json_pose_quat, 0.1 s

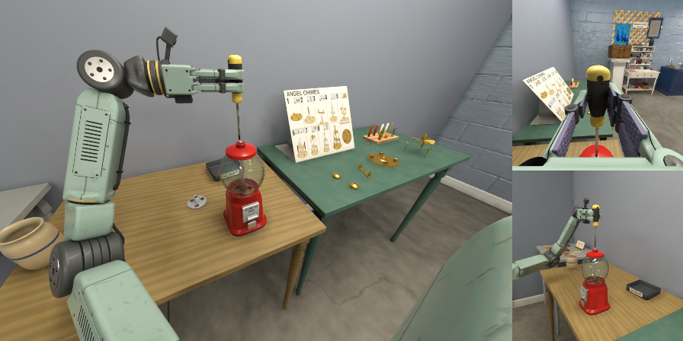R 639 -257 478, -25 -97 -6, -97 25 1, 31. Base. Camera 230 -49 522, 70 -46 -55, -55 -83 0
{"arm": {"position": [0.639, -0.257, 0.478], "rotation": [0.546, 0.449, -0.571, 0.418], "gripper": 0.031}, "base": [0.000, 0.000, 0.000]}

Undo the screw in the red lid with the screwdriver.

{"arm": {"position": [0.639, -0.258, 0.478], "rotation": [0.579, 0.398, -0.609, 0.368], "gripper": 0.019}}
